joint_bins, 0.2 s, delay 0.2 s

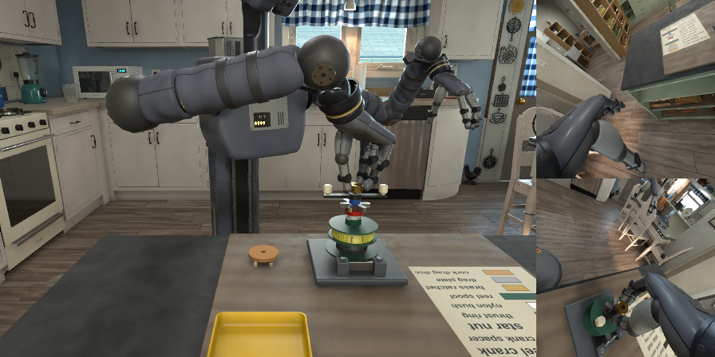R joints 89 34 -78 81 115 -77 -49, 553 -82 161, 0 0 -100, -10 99 0, 23, tips 16 27 124, 24 66 126, 6 65 126, -10 42 56, -22 41 51. L joints -12 71 51 128 81 -97 23, 378 426 211, 0 0 -100, -100 0 0, 96, tips 15 12 123, 21 -106 124, 4 -106 125, -13 -107 122, -28 -104 102. Torso joints 593. Base. Camera 989 -514 344, -83 49 -28, 51 86 0

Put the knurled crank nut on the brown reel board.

138 135 111 157 77 146 229 85 128 128 128 128 128 128 128 128 128 128 128 131 128 128 131 126 124 127 131 124 129 127 255 128 128 128 128 128 128 128 128 128 128 128 128 128 128 128 135 128 128 128
